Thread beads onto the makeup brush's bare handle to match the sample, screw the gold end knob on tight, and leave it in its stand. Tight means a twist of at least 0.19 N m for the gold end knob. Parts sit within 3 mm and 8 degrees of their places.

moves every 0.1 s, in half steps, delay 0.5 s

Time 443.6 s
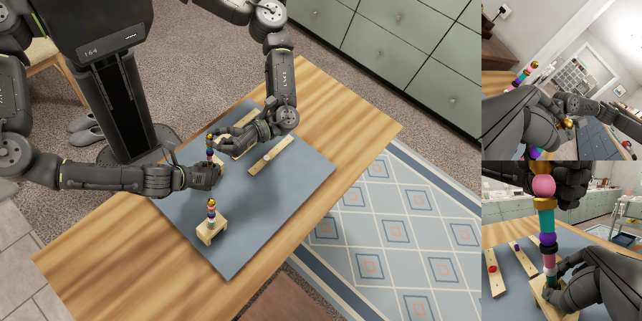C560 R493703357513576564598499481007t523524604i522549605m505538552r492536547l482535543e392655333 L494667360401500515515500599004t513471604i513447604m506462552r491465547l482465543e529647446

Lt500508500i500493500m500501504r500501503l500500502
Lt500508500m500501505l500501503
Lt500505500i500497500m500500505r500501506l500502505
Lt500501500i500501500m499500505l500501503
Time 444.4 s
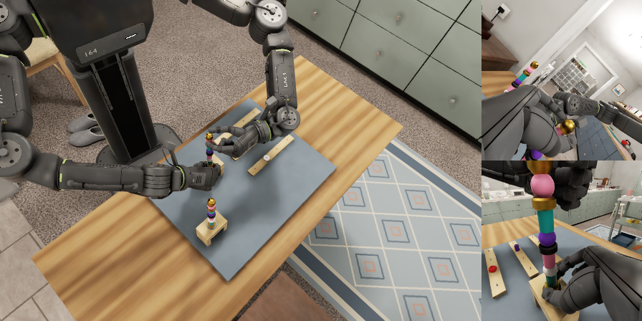C560 R493703357513576564598499481007t523524604i522549605m505538552r492536547l482535543e392655333 L494667359401500516516500599017t513481604i513439605m506463556r491466549l482466544e529648446

hold
hold
Ll500500501
hold
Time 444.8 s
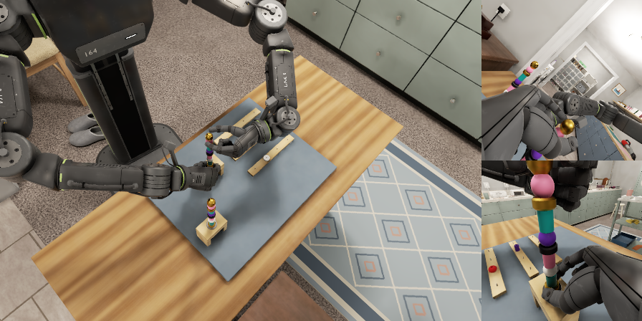C560 R493703357513576564598499481007t523524604i522549605m505538552r492536547l482535543e392655333 L494667359401500516516500599018t513482604i513440605m505463561r491466554l481467548e529648446

hold
L502500504500484500500
L503500508500466500500
L503500512500448500500
L501500514500434502500
L499498514500424502500
L497498514500416502500
L497500514500418500500
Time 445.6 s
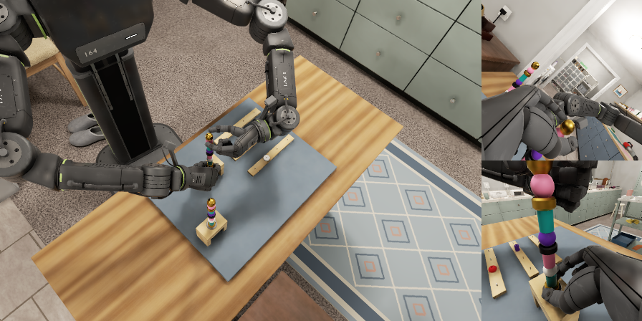C560 R493703357513576564598499481007t523524604i522549605m505538552r492536547l482535543e392655333 L494667359401501512512500599018t513482604i513440605m505463562r491466555l482467550e529648446

L493502512502422500500
L489504511502424500500
L491504511502420500500
L499502512500414502500
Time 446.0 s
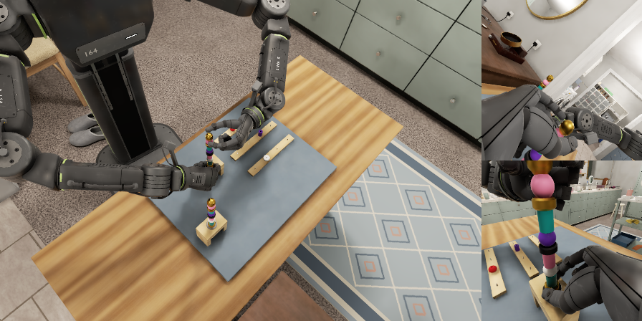C560 R493703357513576564598499481007t523524604i522549605m505538552r492536547l482535543e392655333 L494667360402500480480501598018t513482604i513440605m505463562r491466555l482467550e532649463

L505502512498414502500
L505502510498420502500
L500502506498430502500
L498500504498446502500e353562455
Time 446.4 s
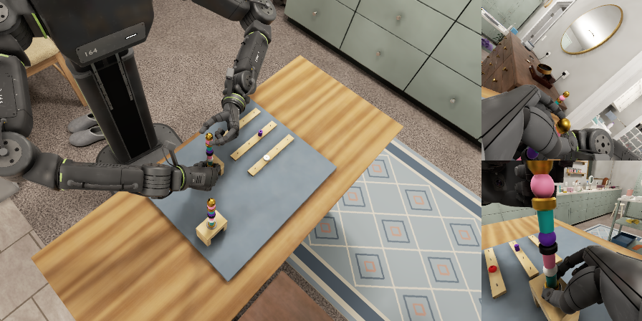C560 R493703357513576564598499481007t523524604i522549605m505538552r492536547l482535543e392655333 L492666360425501434434501575018t513482604i513440605m505463562r491466555l482467550e525666478

L498500502498468502500
hold
hold
hold
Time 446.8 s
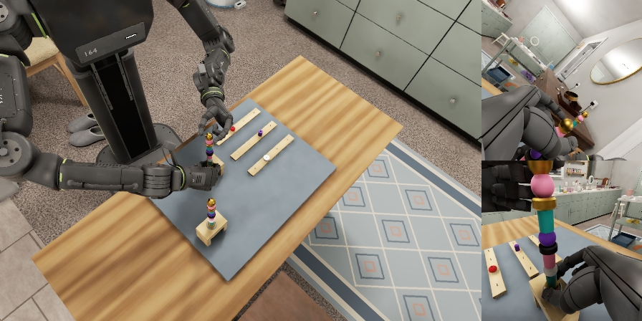C560 R493703357513576564598499481007t523524604i522549605m505538552r492536547l482535543e392655333 L493667361462501407407501538018t513482604i513440605m505463562r491466555l482467550e494697479

hold
hold
hold
L502500500
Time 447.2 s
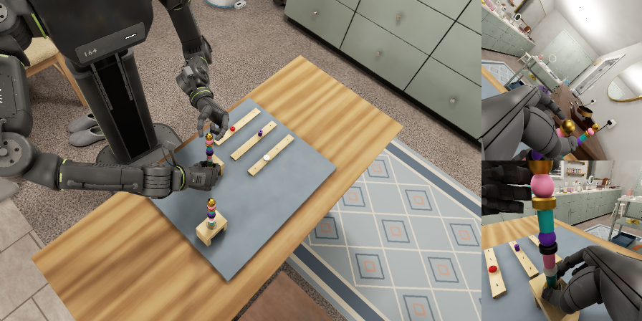C560 R493703357513576564598499481007t523524604i522549605m505538552r492536547l482535543e392655333 L493667361480500402402501520018t513482604i513440605m505463562r491466555l482467550e476705474

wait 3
L502500504
L502500506
hold
hold
L502500504
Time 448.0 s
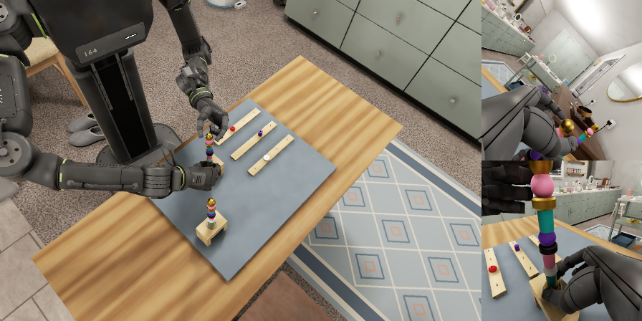C560 R493703357513576564598499481007t523524604i522549605m505538552r492536547l482535543e392655333 L493667360480500402402501520018t513482604i513440605m505463562r491466555l482467550e475705473

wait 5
L502500504
hold
hold
Lt500496500i500503500
hold
Li500503500
Lt500497500i500503500
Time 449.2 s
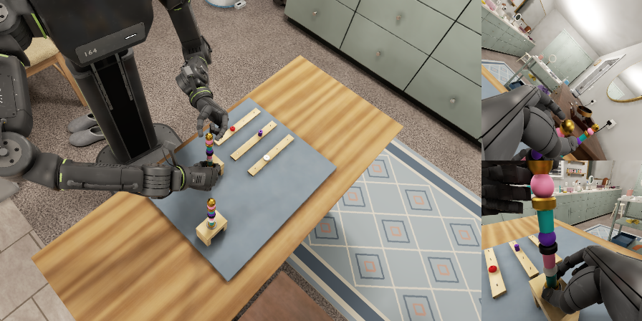C560 R493703357513576564598499481007t523524604i522549605m505538552r492536547l482535543e392655333 L493667361480500402402501520018t513482604i513440605m505463562r491466555l482467550e475705474

Lt500497500i500503500
Li500503500
Lt500497500i500503500
Lt500497500i500503500
Li500499500
Lt500493498i501508498
Lt502476490i504525489m500500498r500500498l501500498
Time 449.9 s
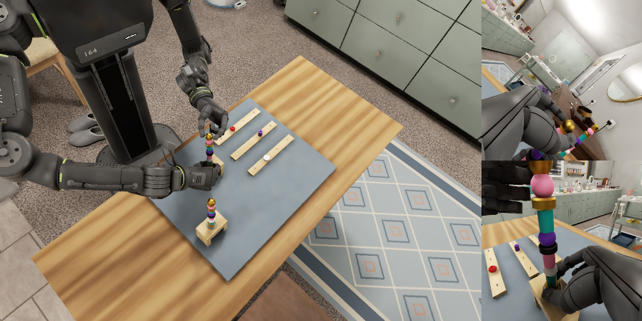C560 R493703357513576564598499481007t523524604i522549605m505538552r492536547l482535543e392655333 L493667361480500402402501520010t513476604i513445605m505463562r491466555l482467550e475705474

Lt505462478i508538476m500500497
Lt506460474i508539472r500500497
Lt506459473i508539472m500500497l500500498
Li509539472r500500498
Lm500500497r500500498l500500498
Lr500500498
hold
Lt507462474i510541471m500500498r500500498l500499498
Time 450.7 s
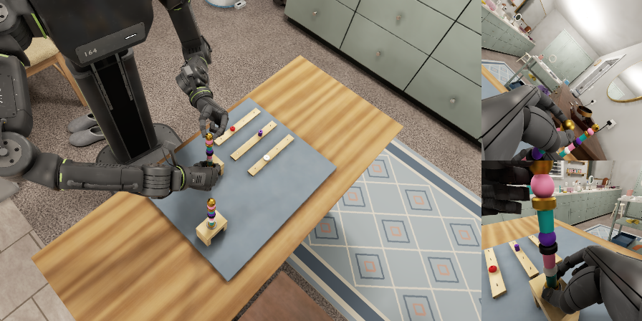C560 R493703357513576564598499481007t523524604i522549605m505538552r492536547l482535543e392655333 L493667361480500402402501520004t513472604i513448604m505463559r492466553l482467548e475705474

L506500502500508500500
L508500499500518500500
L508500499500526500500t507462475m500499498r500499499l500499498
L508500499500530500500
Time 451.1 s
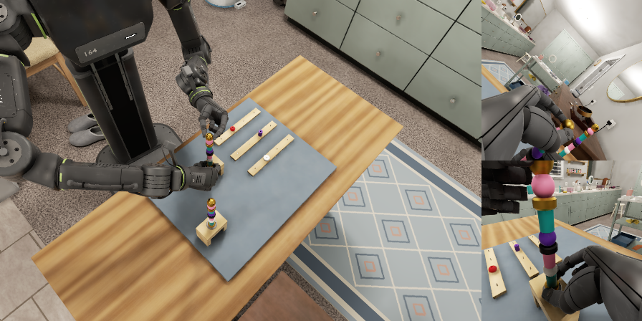C560 R493703357513576564598499481007t523524604i522549605m505538552r492536547l482535543e392655333 L493667361480500402402501520003t513471603i513447605m505463556r492467550l482466546e475705474

L508502499500532502500
L508502499500534502500
L508500497500536500500i510540472r500499499
L508500497500538500500
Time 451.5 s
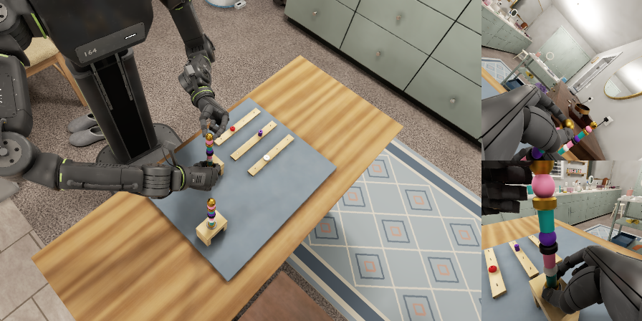C560 R493703357513576564598499481007t523524604i522549605m505538552r492536547l482535543e392655333 L493667361475500403403501525003t513470603i513447604m505463554r492467549l482466544e478704475

L508500495500540500500
L506500498502542500500
L506500496502542500500
L506500496502542500500
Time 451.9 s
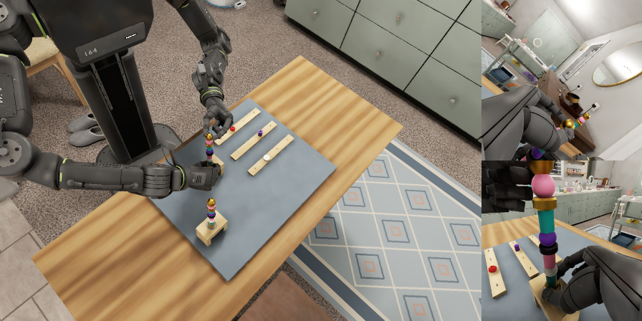C560 R493703357513576564598499481007t523524604i522549605m505538552r492536547l482535543e392655333 L493667361458500409409500542004t513471603i513448604m505462553r492466548l482465543e492698479

L506500496500542500500t505465478i509537476r500499499
L506500496500542500500t504473483i507531481r500499500
L503500492500542500500t501484491i505524487m500500501l501500501
L506500494500542500500t500489495i504520490r500500501l501501501
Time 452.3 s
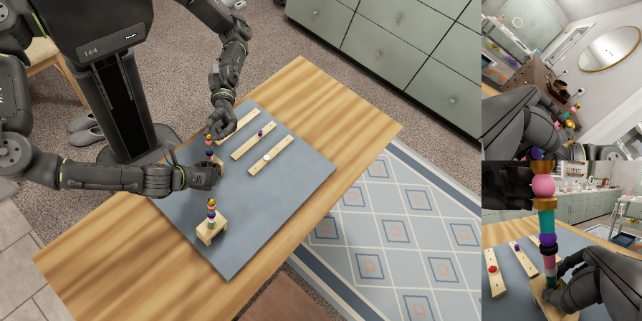C560 R493702357513576564598499481007t523524604i522549604m505538552r492536547l482535543e392655333 L493667361438500422422501562003t514470603i513448604m505462553r492465547l482465542e508687482

L506500496502542500500t496508506i498492502m500501510r500502508l501502508
L504500496502544498500i499492502l500502507
L500502496502544498500t497505504
L498502494502544498500t497502503
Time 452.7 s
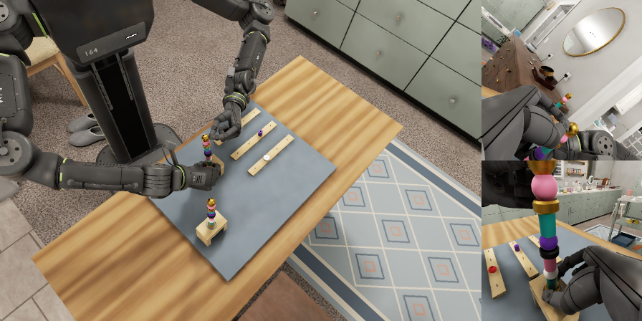C560 R493702357513576564598499481008t522522604i522547604m505538552r492536547l482535543e392655333 L494667361423500436436500577000t516458598i514454602m505462553r492464547l482465542e524668480

L496504496502536498500t500489495i503517494m500500499r500500499l500500499
Lt502474482i507533482m500500497r500500497l500500498
Lt504465470i509540471l501500498
Lt504467472m500500497r500500498l501500498
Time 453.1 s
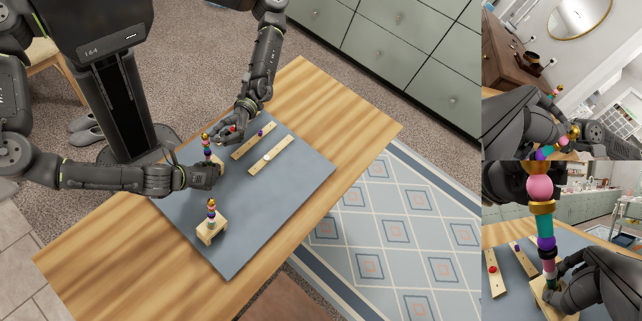C560 R493702357513576564598499481008t521522604i522547604m505538552r492536547l482535543e392655333 L495666361409499459459500591000t515461602i513448605m505463561r492466554l482467549e532650472

L496500498t494512504i499495501m500501500l501500500
Lt493507503i500500501m500500503r500500503l500500502
Lt493504502i500501500m500500502r500500502l500500502
Lt495501501i501506498l500500501
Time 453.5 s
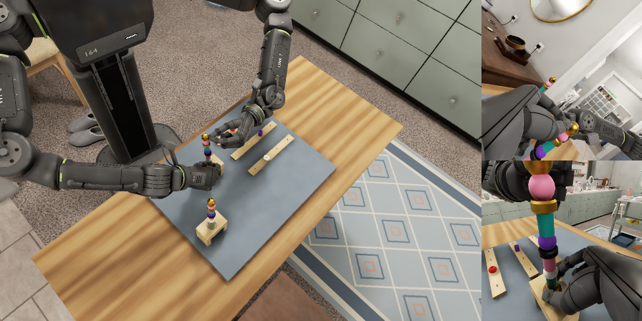C560 R493702357513576564598499481008t522523604i522548604m505538552r492536547l482535543e392655333 L495667361403500477477500597000t517456601i513452604m505463560r492466553l482467548e533644463

R500500502500500500500 L500500502t495500500i501507497m500500499r500500499l500500499
Lt495499499i501508497m500500498
Lt495498499i501509497r500500498l500500498
Lt496496499i502510497m500500498
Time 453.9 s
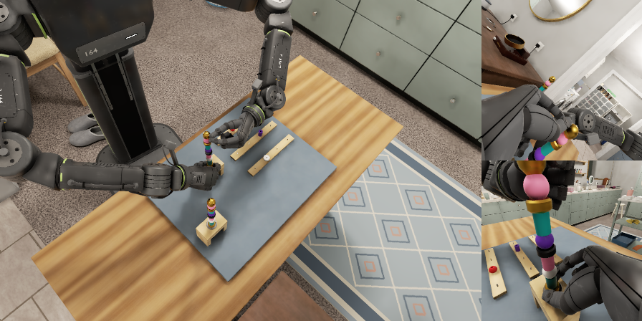C560 R493702357513576564598499481007t522523604i522548604m505538552r492536547l482535543e392655333 L495667360403500477477500597000t519456601i513450605m506464561r492466554l482467549e533644463

Lt496495498i502511496
Lt496502500i501504498m500500497r500500498l501500498
Lt495510503i500497501m500500502r500500502l500500501
L500500500t495508503i500501502m500500504r500500504l500500503
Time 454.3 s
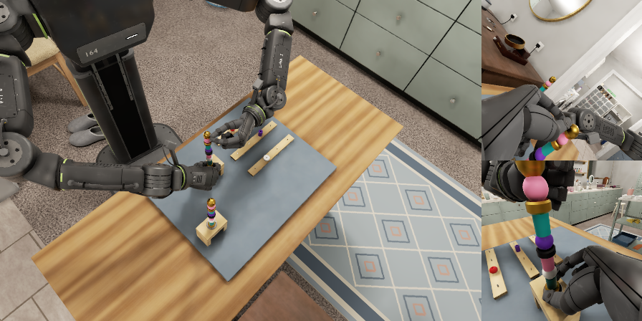C560 R493702358513575564598500481008t521523604i522548604m505538552r492536547l482535543e392655333 L495667360403500477477500597000t518456601i513451604m506463560r492466553l482467548e533644463

R500506502 L502500502i499501501
R500510502 L506500504i500506500
R500514502 L508500505t496507501i501508498
R500516502 L510500505t499489493i504524489m500500499r500500499l500500499
R500518502 L508502503t503472481i509537475m500500497r500500497l500500498
R500520504 L506502502t504469478i509535473r500500498
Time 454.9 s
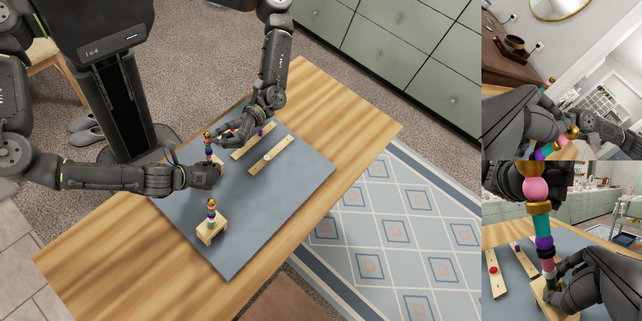C560 R493702358513576564598499481008t520522604i522548604m505538552r492536547l482535543e392654333 L495666360403500477477500597000t517458601i513448606m506463560r492466553l482467548e533644463

Lt500485489i504522486m500500499l501500500
L502500500t495511500i500496499m500500502r500500502l500500501
Lt491528504i497478504m500500503
Lt491527504i497477504l500500501
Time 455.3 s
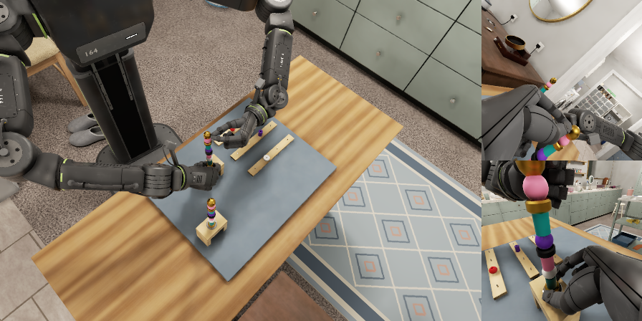C560 R493702357513575564598499481008t521523604i522548604m505538552r492536547l482535543e392655333 L497666361403500477477500597000t515461602i514454606m506463562r492466555l482467550e533643463

Lt495519503l500500501
Lt498507501
hold
Lt500499500
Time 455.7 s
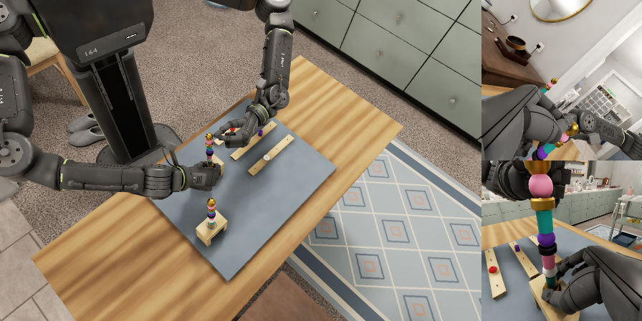C560 R493703357513575565598499481007t523523604i522548604m505538552r492536547l482535543e392655334 L497667361403500477477500597000t522458599i515459602m506463560r492466554l482467549e533643463

Lt500499500i500501500
hold
hold
Li500501500
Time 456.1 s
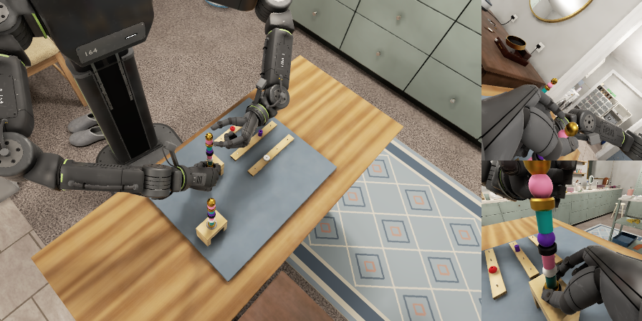C560 R493703357513575565598499481007t523523604i522548604m505538552r492536547l482535543e392655334 L497667361403500477477500597021t514484604i512437606m506463562r492466555l482467550e533643463

Lt499499501
hold
L500500500
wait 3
L500500500500494500500t500499500i500501500
L498500500500488500500
L496500502500482500500
L494502502500480500500
L492502503500478502500
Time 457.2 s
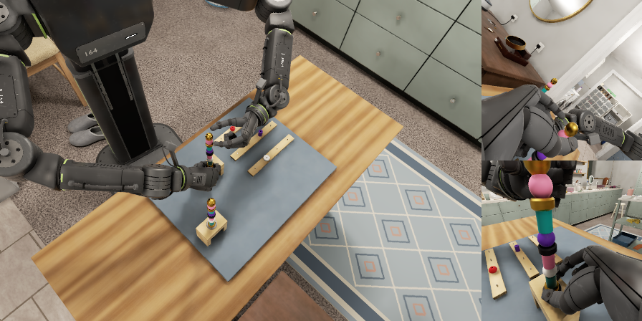C560 R493703357513575565598499481007t523523604i522548604m505538552r492536547l482535543e392655334 L497666361403500477477500597019t512482605i512438606m506463562r492466555l482467550e533643463

L492502503500476502500
L492500503500476500500
L492500503500476500500
L492500503500478500500
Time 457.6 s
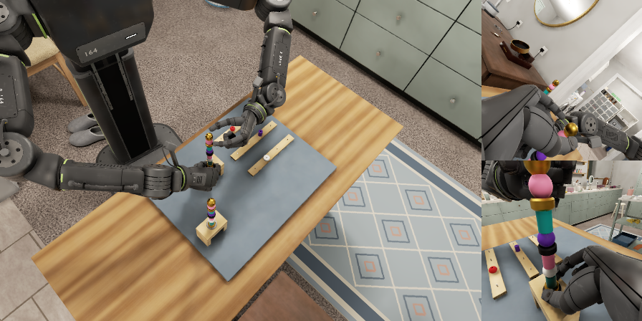C560 R493703357513575565598499481007t523523604i522548604m505538552r492536547l482535543e392655334 L497666361404501471471500596018t512482605i512438606m506463562r492466555l482467550e533644465

L492502503500478500500
L490500501500484500500
L490502499500488500500
L492500497
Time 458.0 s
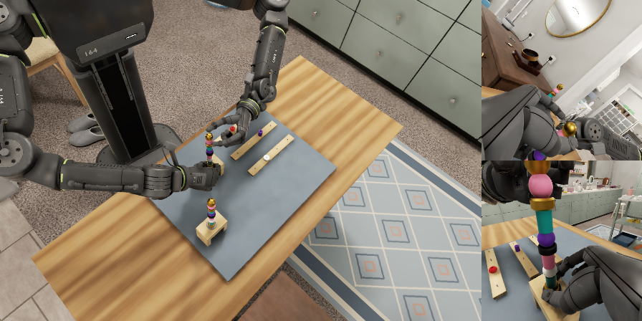C560 R493703357513575565598499481007t523523604i522548604m505538552r492536547l482535543e392655334 L496666360409500459459500591018t512482605i512438606m506463562r492466555l482467550e533648470

hold
hold
hold
hold
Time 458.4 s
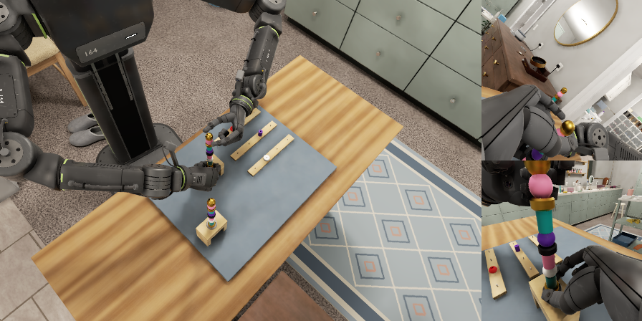C560 R493703357513575565598499481007t523523604i522548604m505538552r492536547l482535543e392656334 L494667360415501448448500585018t512482605i512438606m506463562r492466555l482467550e531654475

L504502504
L506502506
hold
hold
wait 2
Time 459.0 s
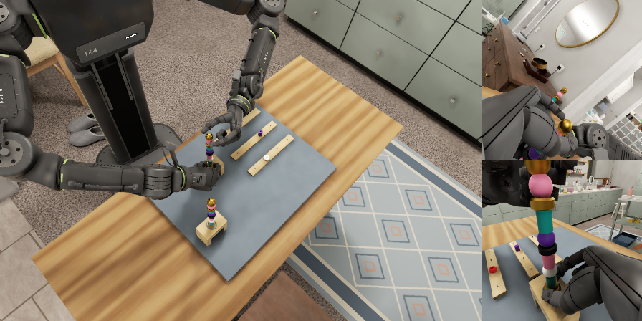C560 R493703357513575565598499481007t523523604i522548604m505538552r492536547l482535543e392656334 L493667360416500446446500584018t512482605i512438606m506463562r492466555l482467550e530657475

Lt500495500i500509500
hold
Lt500494500i501510500
Lt500495500i501509500
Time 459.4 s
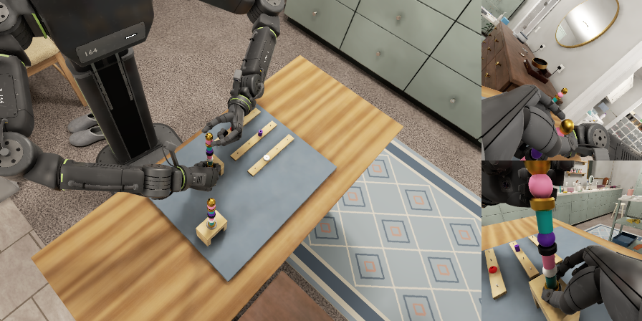C560 R493703357513575565598499481007t523523604i522548604m505538552r492536547l482535543e392656334 L494667360416500446446500584018t512482605i512438606m506463562r492466555l482467550e530656476

Lt500495500i500504500
Lt501492498i502513496
Lt503474489i506531485m500500498r499500498l500500499
Lt506460476i510543470m500500497l501500498
Lt507456470i511544464r500500497
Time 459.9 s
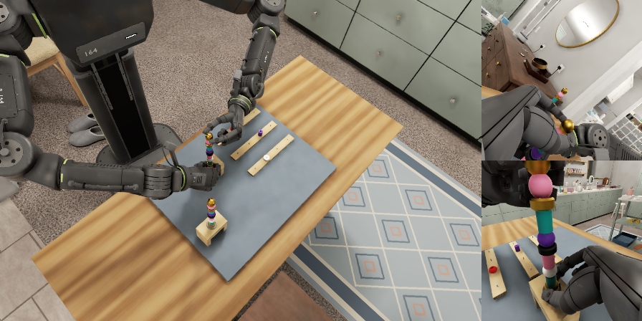C560 R493703357513575565598499481007t523523604i522548604m505538552r492536547l482535543e392656334 L494667360416500446446500584010t513477605i512446607m506463562r492466555l482467550e530656476

Lt507456471i512546464m500500497l501500498
Lt506458473i512548463r500500498l501500498
Lt506461474i512550462m500500497r500500498
Lr500500498l500500498
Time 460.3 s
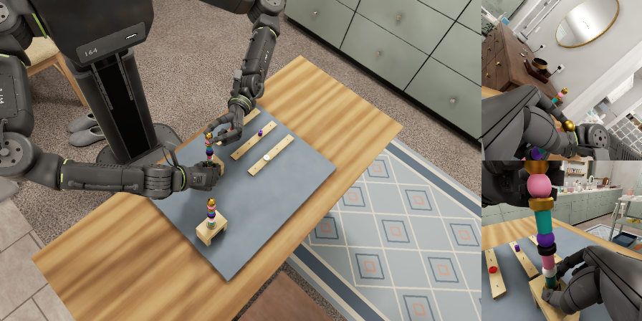C560 R493703357513575565598499481008t523523604i522548604m505538552r492536547l482535543e392656334 L494667360416500446446500584007t513475605i513449607m506463562r492466555l482467550e530656476

hold
Lm500500498r500500498l500500498
L502500498500506500500
L504500498500512500500
